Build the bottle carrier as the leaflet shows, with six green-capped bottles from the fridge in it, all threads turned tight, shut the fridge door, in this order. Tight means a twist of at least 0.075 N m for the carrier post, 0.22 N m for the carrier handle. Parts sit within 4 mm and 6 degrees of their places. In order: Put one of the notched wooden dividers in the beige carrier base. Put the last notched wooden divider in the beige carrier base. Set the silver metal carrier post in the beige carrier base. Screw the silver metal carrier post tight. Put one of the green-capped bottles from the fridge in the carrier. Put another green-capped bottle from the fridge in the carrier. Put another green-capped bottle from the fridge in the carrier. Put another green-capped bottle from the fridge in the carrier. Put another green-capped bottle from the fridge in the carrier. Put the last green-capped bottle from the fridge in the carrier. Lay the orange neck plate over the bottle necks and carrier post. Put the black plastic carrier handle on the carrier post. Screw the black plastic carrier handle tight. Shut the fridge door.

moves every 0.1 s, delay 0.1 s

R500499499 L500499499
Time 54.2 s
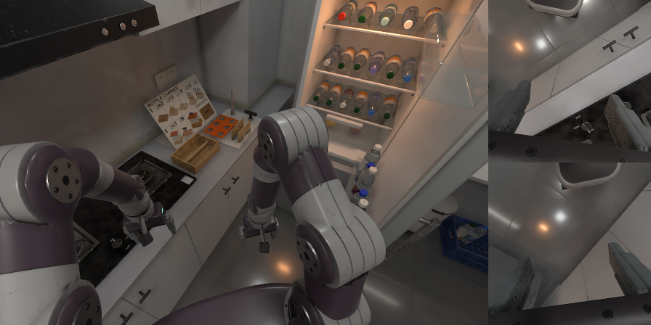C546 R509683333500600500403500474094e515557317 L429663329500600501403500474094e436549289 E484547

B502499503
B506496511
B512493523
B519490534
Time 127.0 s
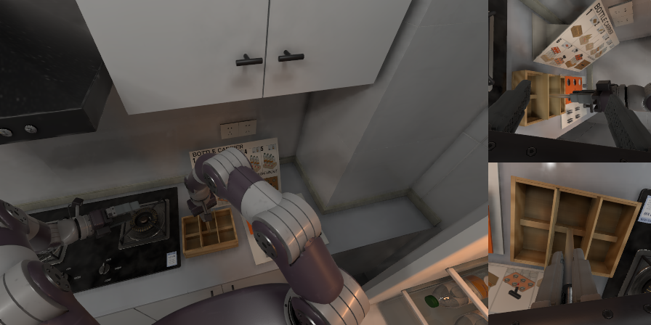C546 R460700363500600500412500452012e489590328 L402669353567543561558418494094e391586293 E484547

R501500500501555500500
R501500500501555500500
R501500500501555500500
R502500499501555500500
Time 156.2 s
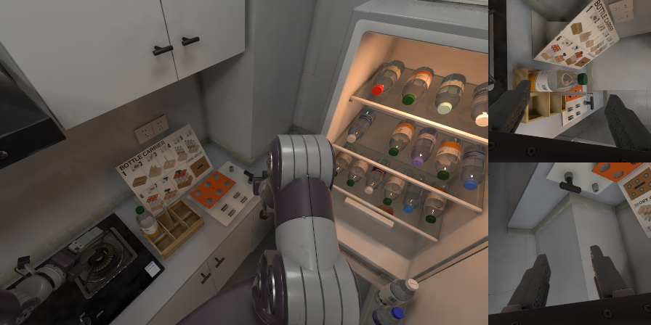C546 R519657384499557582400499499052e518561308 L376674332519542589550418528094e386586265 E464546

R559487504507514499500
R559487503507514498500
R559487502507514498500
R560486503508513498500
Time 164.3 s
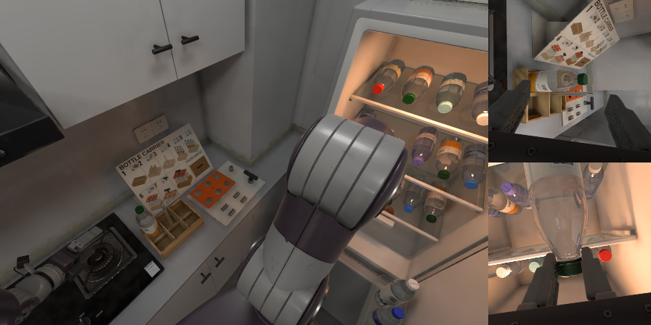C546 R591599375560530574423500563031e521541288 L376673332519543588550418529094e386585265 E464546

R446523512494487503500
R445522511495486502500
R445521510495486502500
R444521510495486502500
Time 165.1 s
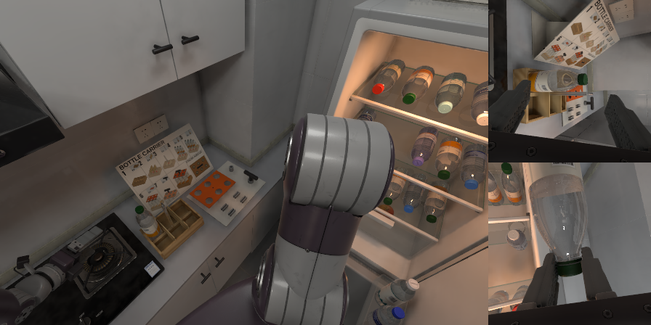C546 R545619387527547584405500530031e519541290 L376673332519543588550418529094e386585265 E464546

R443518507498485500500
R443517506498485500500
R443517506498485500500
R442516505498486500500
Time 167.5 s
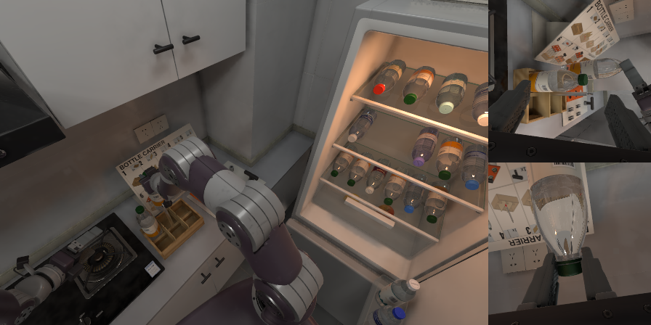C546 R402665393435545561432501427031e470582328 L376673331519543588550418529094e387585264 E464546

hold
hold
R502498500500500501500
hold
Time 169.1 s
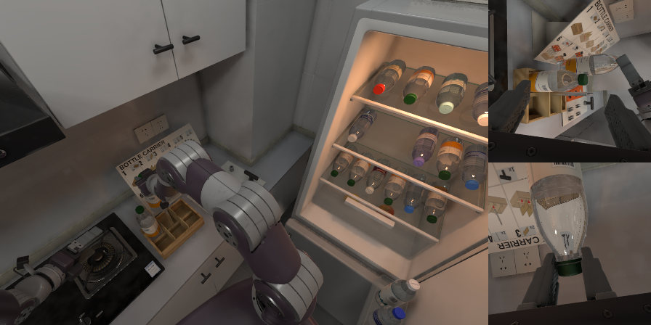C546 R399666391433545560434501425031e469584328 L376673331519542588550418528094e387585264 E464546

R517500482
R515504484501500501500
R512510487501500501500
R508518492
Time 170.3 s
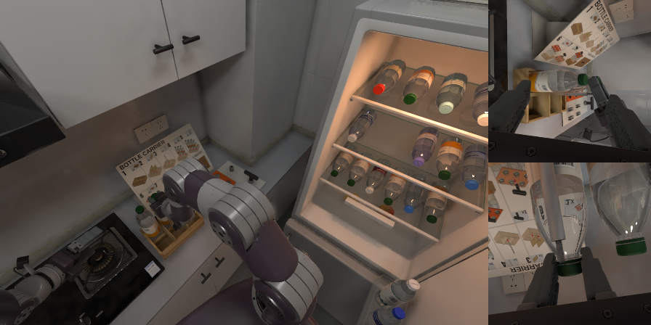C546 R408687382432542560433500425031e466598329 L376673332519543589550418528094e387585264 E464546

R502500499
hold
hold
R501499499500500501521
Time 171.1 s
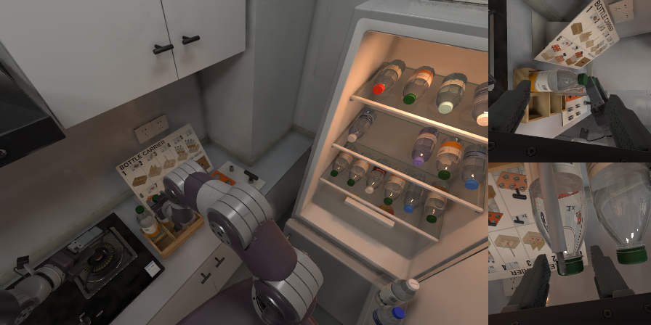C546 R408689382432542560433500425052e466600330 L376673332519542589550418528094e387585265 E464546

R508483495
R517475493500501500500
R529472493499503499500
R544476496499506499500
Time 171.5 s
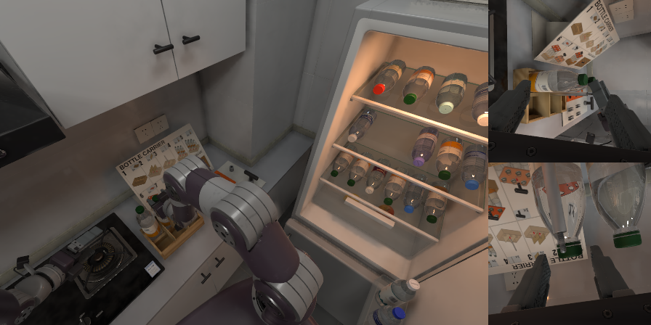C546 R411683380432542561433500426052e469593328 L376673332519542589550418528094e387585265 E464546

R558485501499510499500
R566491505498513499500
R569492506498513499500
R570491504499513499500
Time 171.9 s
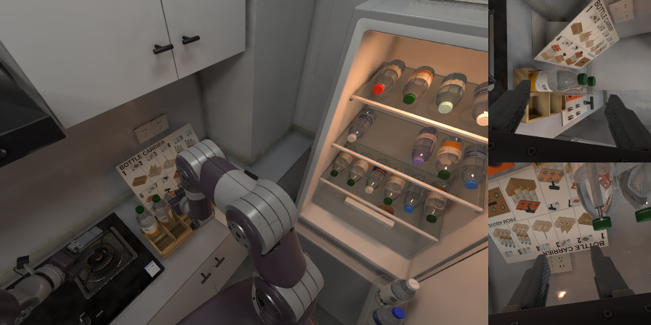C546 R434675380442544568424499435052e478582329 L376673332519542589550418528094e387585265 E464546

R570491503499514499500
R570491503499515499500
R569490502500515500500
R569490502500515500500
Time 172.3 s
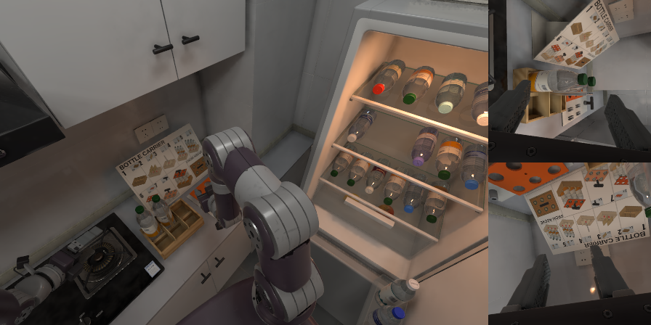C546 R463671382456546577413499451052e492575330 L376673332519542589550418528094e387585265 E464546

R570490501500515500500
R571490500501516500500
R571490500501516500500
R570489499501516500500
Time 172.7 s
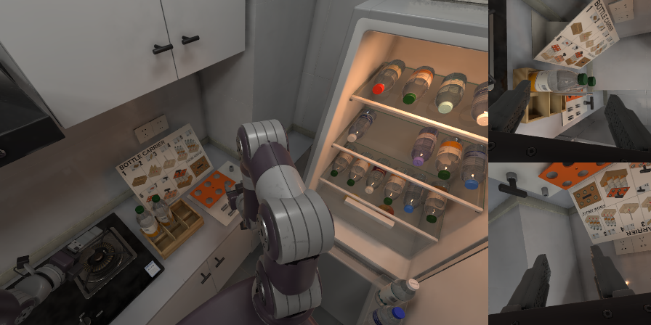C546 R492667382474546585404499471052e508571331 L376673332519542589550418528094e387585265 E464546

R570488498502516500500
R570488497503517500500
R571488496503517500500
R571488496503516499500
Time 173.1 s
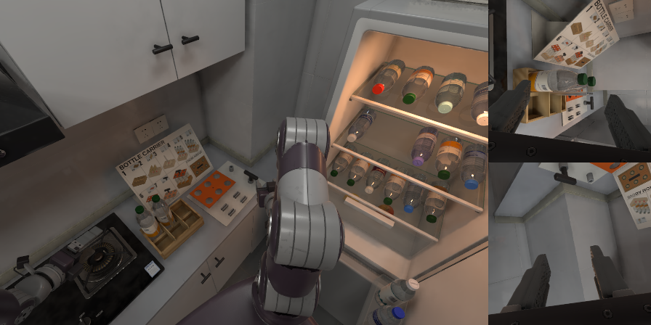C546 R522662381493544590400499493052e526568328 L376673332519542589550418528094e386585265 E464546

R571488495504516499500
R570488494505516499500
R570488493505516499500
R570487492504515499500
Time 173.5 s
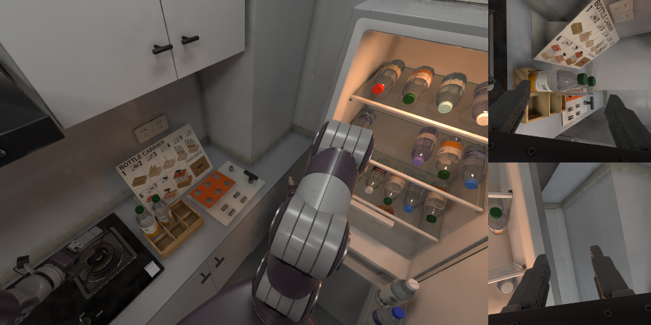C546 R551657379514538591401499515052e541566321 L376673332519542589550418528094e386585265 E464546

R570487491504515498500
R570487490505515498500
R570488490506514498500
R570488489505514497500
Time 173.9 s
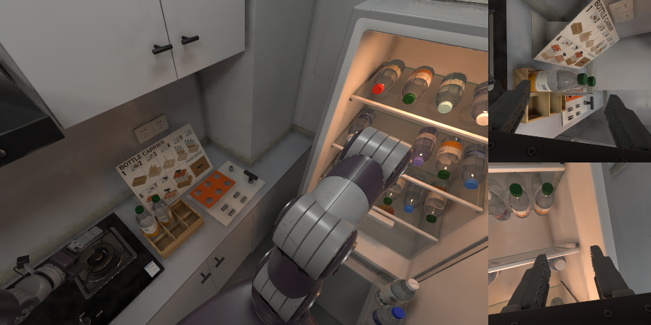C546 R581652376533532589406499535052e552566315 L376673332519542588550418528094e386585265 E464546

R570488489505514497500
R569487489505513497500
R569489489505513497500
R569489489505513496500
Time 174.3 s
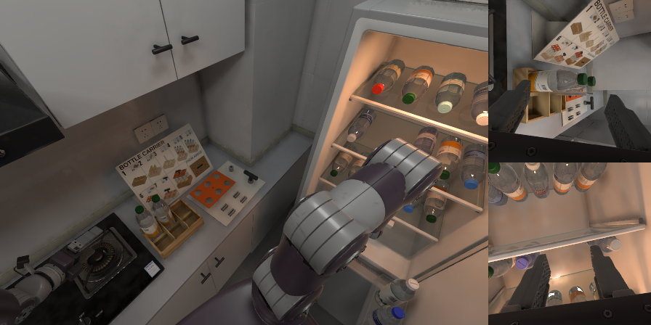C546 R610647372550523583415499552052e561569311 L375673332519542588550418528094e386585265 E464546

R568489489505512496500
R563490489505511496500
R556492490504510497500
R545494492503509497500
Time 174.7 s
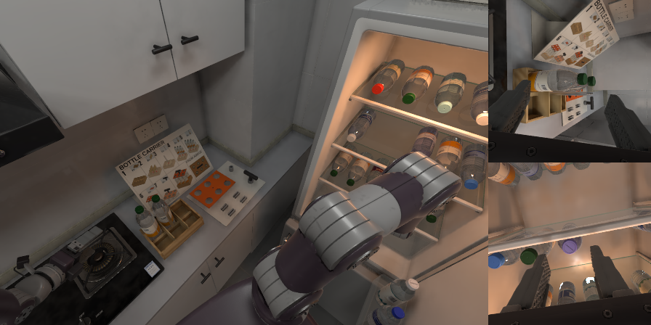C546 R639643368564514575424499565052e570575309 L375673332519543588550418528094e386585265 E464546

R533495494502507498500
R520496495501504499500
R508498496
hold
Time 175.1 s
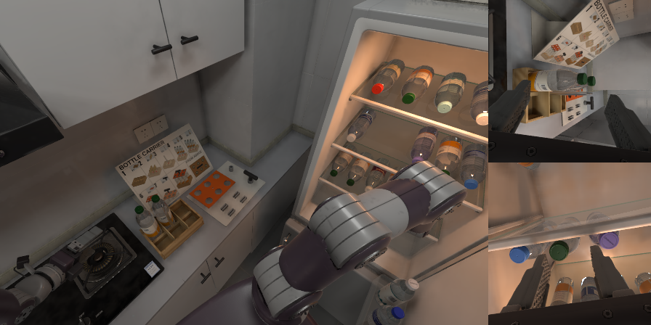C546 R654642365571510570430499571052e575580309 L375673332519543588550418528094e386585265 E464546

R499499499500501500500
hold
hold
R510498501501501499500
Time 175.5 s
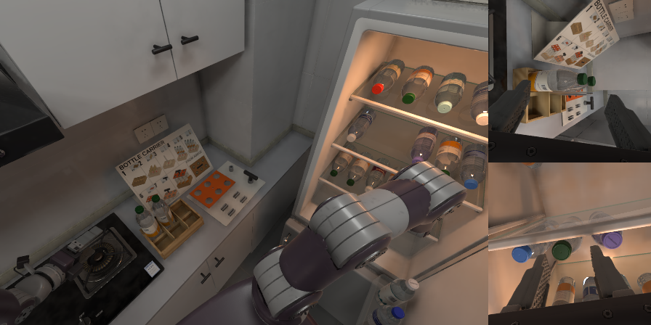C546 R654641365572510569431500572052e575580309 L375673332519543588550418528094e386585265 E464546

R520497504
R523498509500501499500
R521499513
R518500514
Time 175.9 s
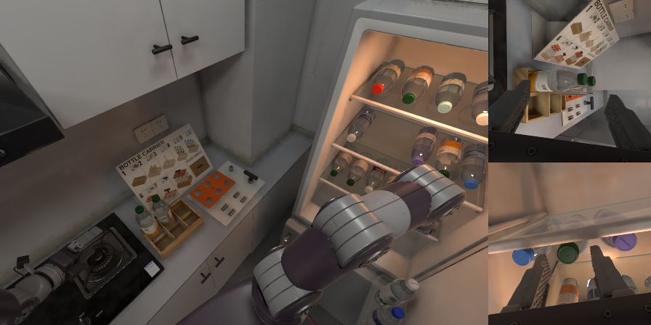C546 R661641368573508568432500573052e578583310 L375673332519543589550418528094e386585265 E464546

R514500512
R507499506
hold
hold
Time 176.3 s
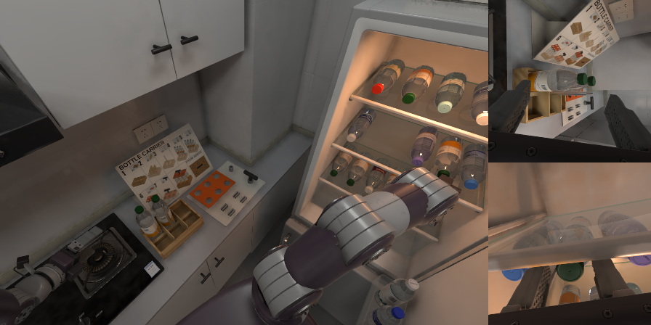C546 R667642373573508568432500573052e580588313 L375673332519543588550418528094e386585265 E464546

R499499499500500500460
R500499499500500500460
R500499499500500500460
R500499499500500500490
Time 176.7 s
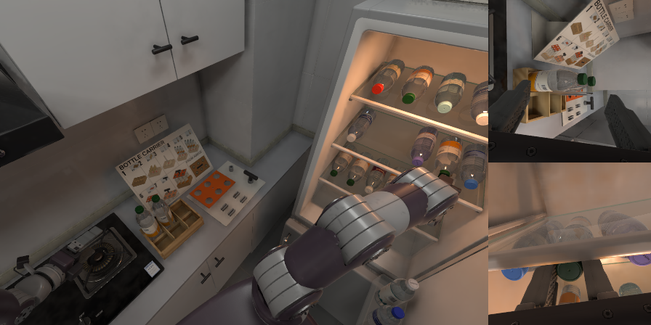C546 R667642373573508568432500573032e580588313 L375673332519543589550418528094e386585265 E464546

R500499499500500500490
R500499499500501500490
hold
hold
hold
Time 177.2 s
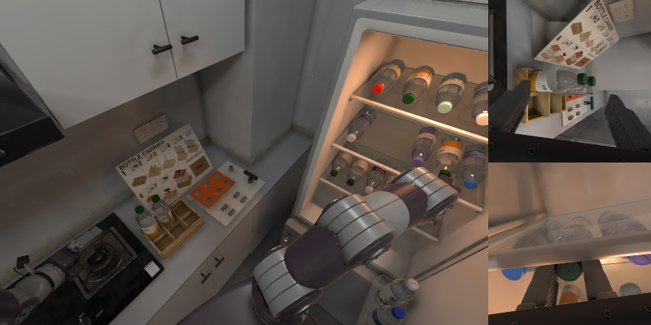C546 R667642373573508568432500573032e580588313 L375673332519543588550418528094e386585265 E464546

hold
R496489494
R491477490500501501500
R486466486500502501500
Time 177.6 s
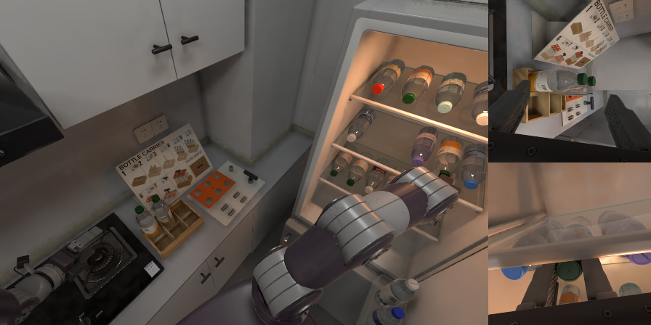C546 R666641372573509568432500573032e579586312 L375673332519543588550418529094e386585265 E464546

R483461483500503500500
R483459482500503500500
R485459482
R486459482500503500500
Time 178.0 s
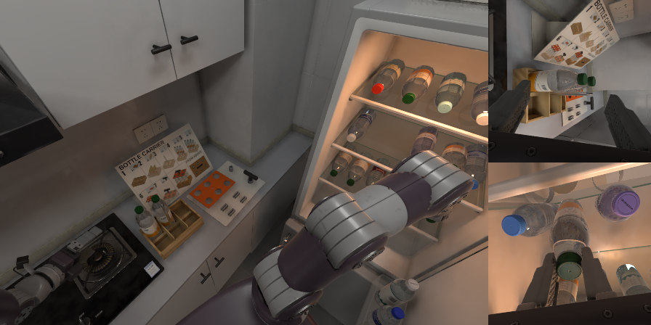C546 R660626366575511566434500575031e571571308 L375673332519543589550418528094e386585265 E464546

R486459482500503500500
R485459483500503500500e469476486
R484459483500503500500e468478486
R482460482500503500500e468477486
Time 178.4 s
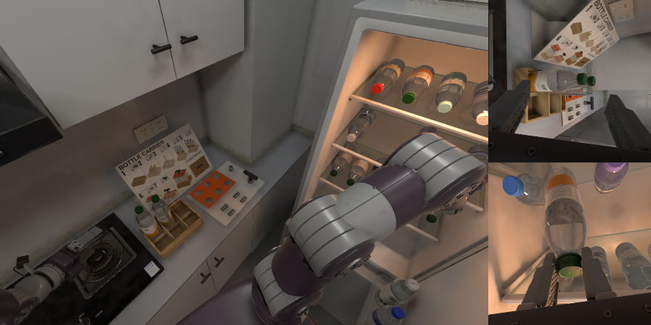C546 R653610359577513563437499577031e559558302 L375672332519543588550418529094e386585265 E464546

R481461480499505500500e467476486
R479468477499508501500e464480487
R477473476499510501500e462483487
R479479479500509501500e468488489
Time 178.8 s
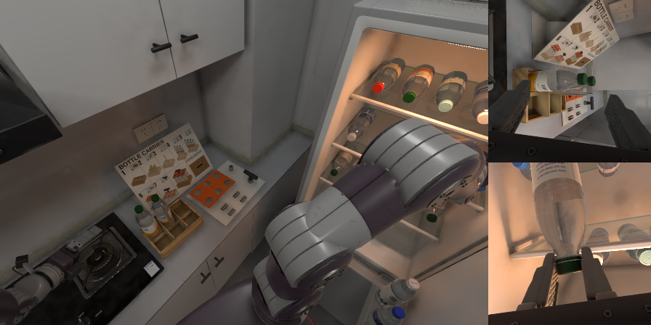C546 R646595351581517556443500582031e544548296 L375672332519543588550418529094e386584265 E464546

R485483484500508501500e478490492 Le501500500
R493490491
R498494497
hold
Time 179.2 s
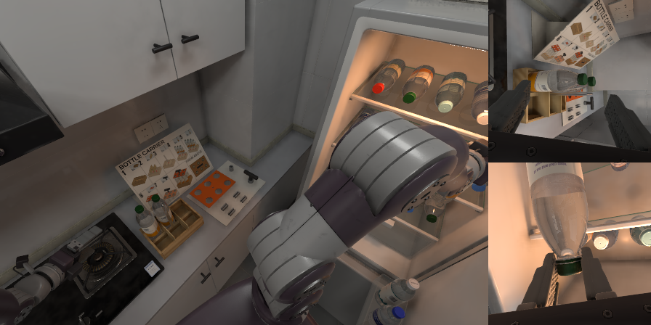C546 R639590345586520546453500588031e535544292 L376673332519542589550418528094e387585265 E464546

hold
R499497498
hold
R493500501500499499500
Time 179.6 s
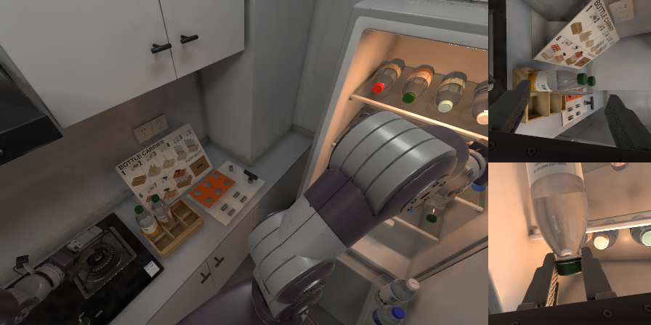C546 R639590345586520547453500588031e534544292 L375672332519543588550418528094e386585265 E464546

R482504507499497501500
R470510513498494503500
R460514518497491505500
R453517521496490505500
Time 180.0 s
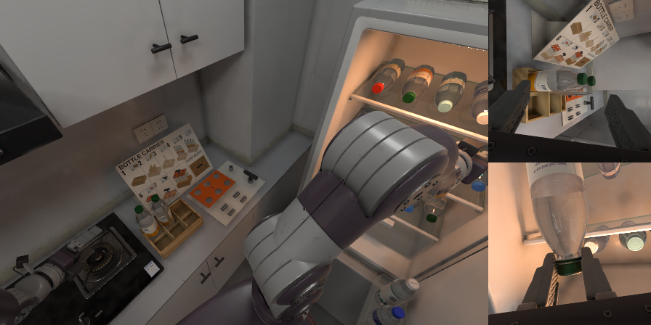C546 R632593348584523550449500586031e531543291 L375672332519543588550418528094e386585265 E464546

R450519522495490505500
R449519522495489505500
R449519521495488505500
R449519520496488505500
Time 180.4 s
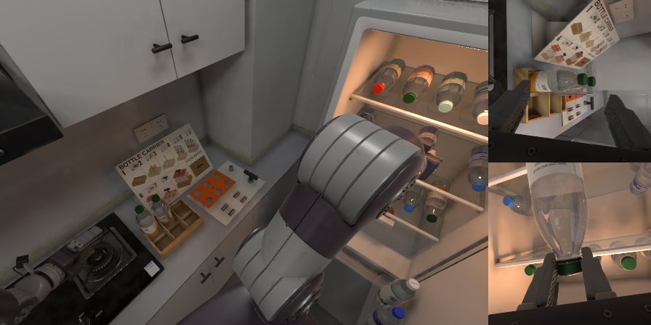C546 R612601358573533560437501577031e524542289 L376673332519543588550418529094e387585265 E464546

R449519520495488504500
R448519519495487504500
R447519518495487504500
R447518517495486503500
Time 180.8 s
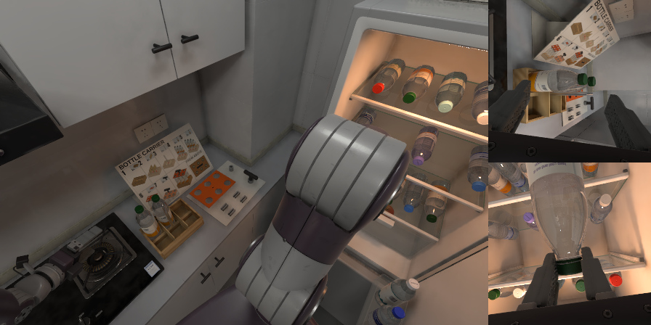C546 R590610368559543569424500565031e520541287 L376673332519543588550418529094e387585265 E464546

R447518517495486502500
R446518516495486502500
R446518515495486502500
R446517514495485502500
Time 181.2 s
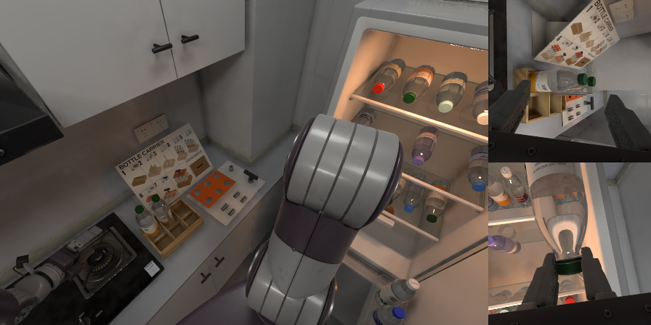C546 R567618376543550575413501549031e519541288 L376673332519543588550418529094e387585265 E464546

R445517513495485502500
R445517513496485501500
R445517512496485500500
R445516511496485500500
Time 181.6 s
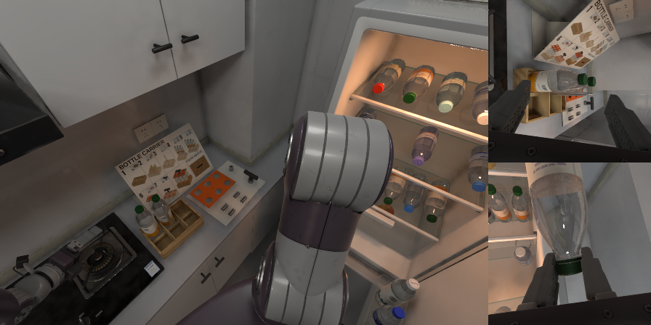C546 R544626383526556579405501530031e519541292 L376673332519543588550418529094e387585265 E464546

R445516510496485501500
R445515510497485501500
R445514510498485500500
R444514509498486499500
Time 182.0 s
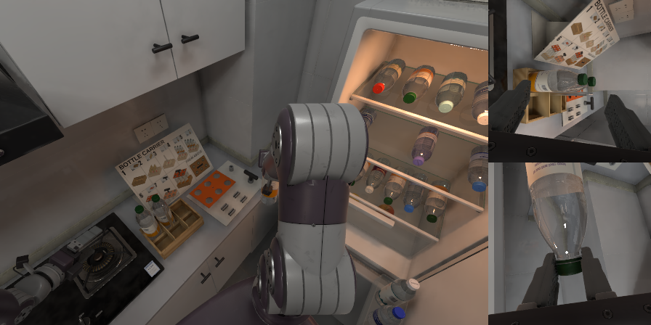C546 R520633389508559580400501510031e517543300 L376673332519543588550418529094e387585264 E464546

R444515508498486499500
R445515507498486500500
R445514507499486500500
R445513507499486499500
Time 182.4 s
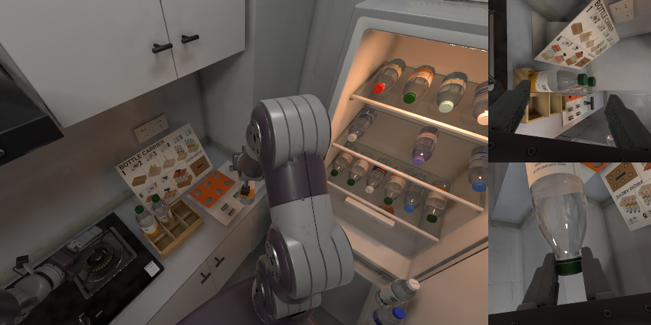C546 R497640393493561579400501490031e511547310 L376673332519543588550418529094e387585264 E464546

R445514506499486499500
R445514506500487500500
R445514506500487500500
R446514505501487500500
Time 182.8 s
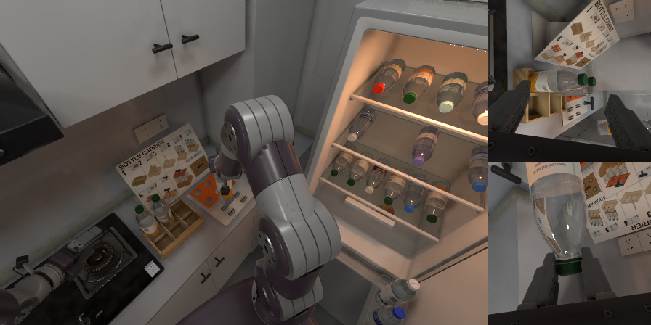C546 R473647398478561576404501472031e501553319 L376673332519543588550418529094e387585264 E464546

R446514505501488500500
R446514504501488500500
R446513504501488500500
R446513504502488501500
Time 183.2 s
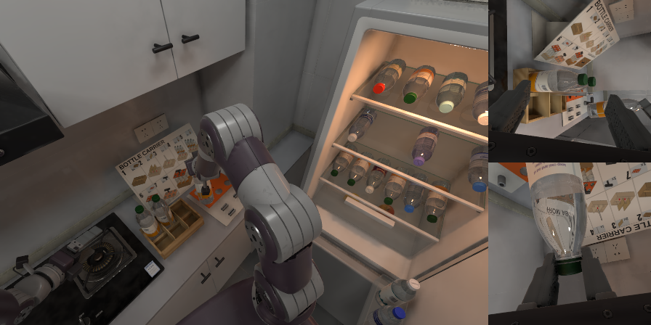C546 R449654401465560572411501455031e491562326 L376673332519543588550418529094e387585264 E464546

R446514504502488501500
R448514503502489501500
R452513503503490501500
R460511502502492501500
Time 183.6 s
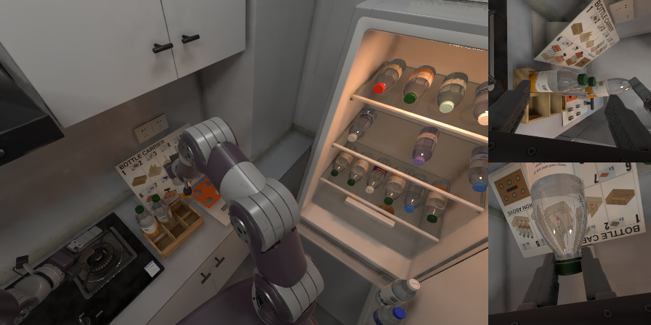C546 R425661404452558566419501441031e480573331 L376673332519543588550418529094e388585264 E464546

R470507501501494501500
R483503500501496501500
R494500499
hold
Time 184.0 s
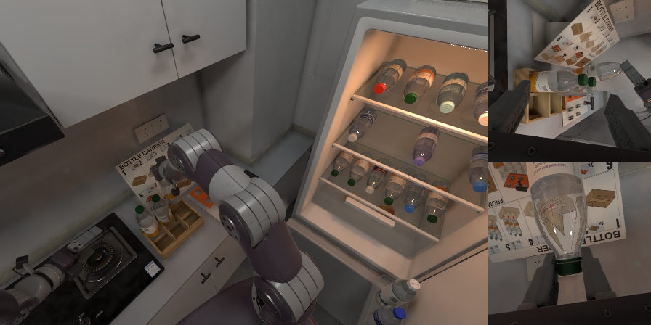C546 R412666405446555563425501434031e474581333 L376673331519543588550418529094e388585264 E464546

hold
hold
hold
R508498491502500503500
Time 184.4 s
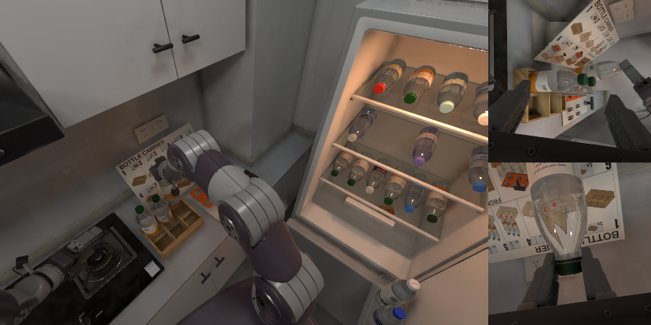C546 R411666405445555563425501434031e474581333 L376673332519542589550418528094e387585264 E464546

R516498483504500505500
R520499480505500505500
R519502481504500505500
R513512487503500504500
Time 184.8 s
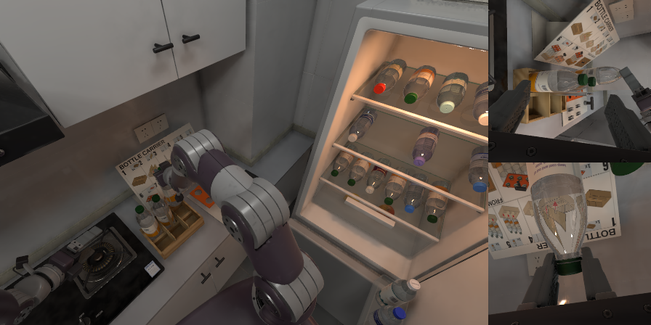C546 R416666400442549566425501434031e476579331 L376673331519542588550418528094e388585264 E464546

R507522493502500502500
R503529497
R501529498
R501527498
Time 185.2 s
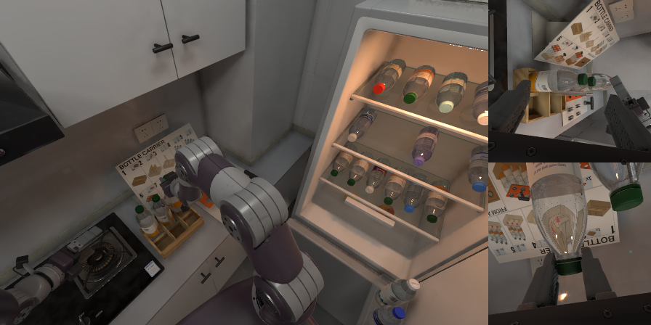C546 R419675396441544567425500434031e474587333 L376673332519543588550418528094e387585264 E464546

R502523498
R502518498
R501514499
R501507499
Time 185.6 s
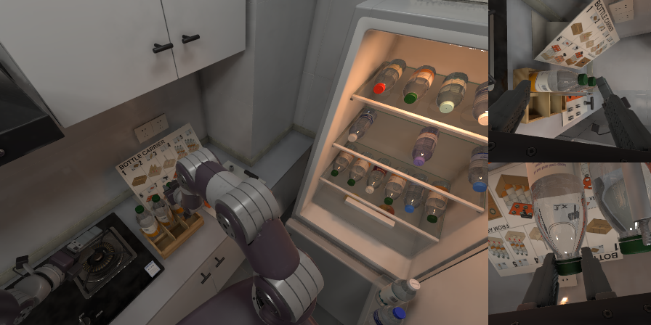C546 R419686396441545567425500434031e472596336 L376673331519543589550418528094e388585264 E464546

hold
hold
hold
R501500499499500500521
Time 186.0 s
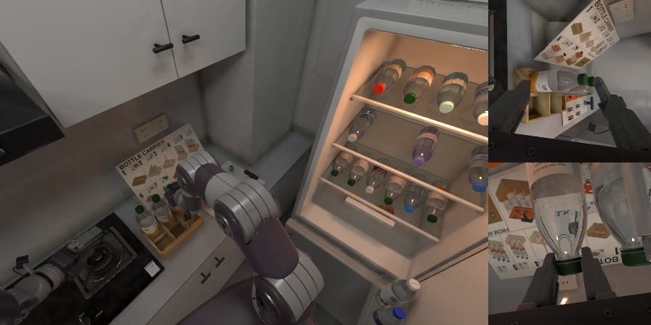C546 R419688396441544567425500434031e472598336 L376673332519542589550418528094e387585264 E464546

hold
hold
hold
R502497499
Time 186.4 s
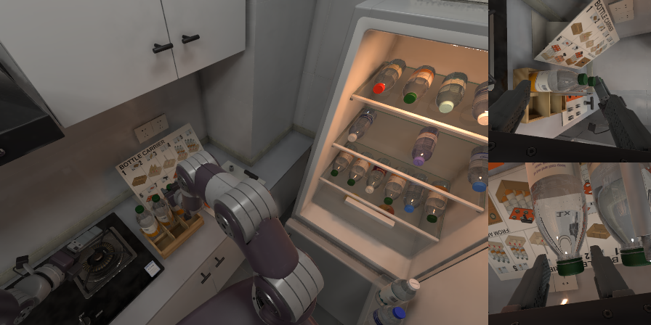C546 R419688396441545567425500434052e472598336 L376673332519542589550418528094e387585264 E464546

R505488496
R511478492
R522475490501503500500
R535479491500506500500
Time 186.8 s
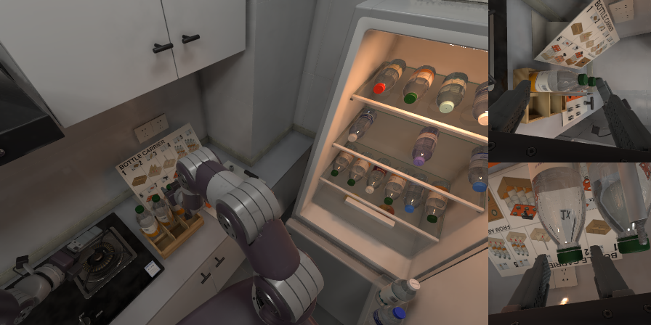C546 R421684394441545567425500434052e473593335 L376673332519542588550418528094e388585264 E464546

R551490494500509501500
R564501496500512501500
R569507497500514500500
R570508498500515500500
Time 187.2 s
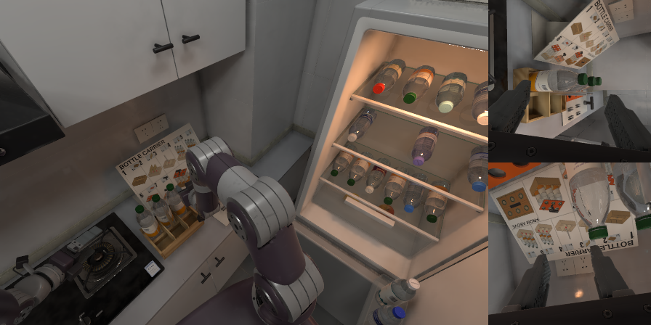C546 R441679392449545574418499443052e481586335 L376673332519542589550418528094e387585265 E464546

R571508497501516500500
R571507496502516500500
R571508496502516500500
R571508496502516500500
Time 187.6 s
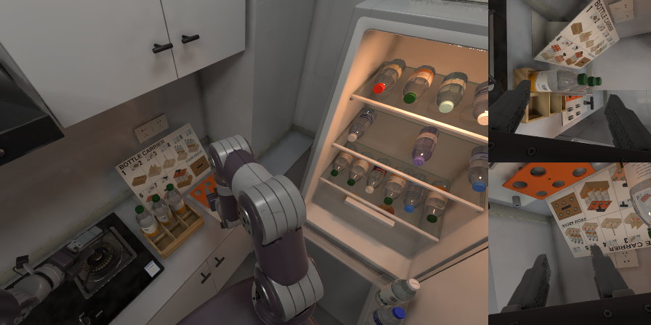C546 R471682390466544583407500463052e492588338 L376673332519542589550418528094e387585264 E464546

R571508496502516500500
R572507495502517501500
R572507495503518501500
R572507495504518500500
